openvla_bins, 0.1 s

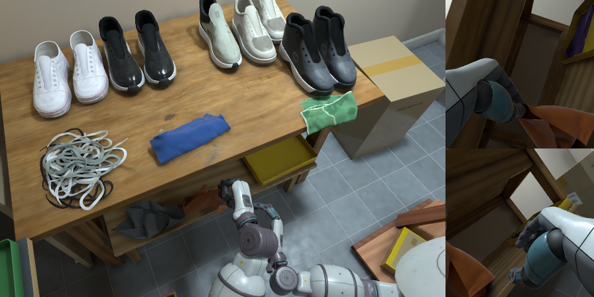R 107 246 1132, -72 -44 53, 62 -76 22, 44, tips 21 26 153, 30 90 154, 6 91 154. L -8 147 1025, -63 0 77, -16 98 -13, 0, tips 21 -58 151, 24 -75 154, 9 -56 79. Base. Camera 1495, 1 -56 -83

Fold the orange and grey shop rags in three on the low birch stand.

127 127 127 129 128 130 125 128 125 128 128 130 128 128 131 128 128 128 128 131 131 121 0 128 128 128 128 128 128 128 128 128 128 128 128
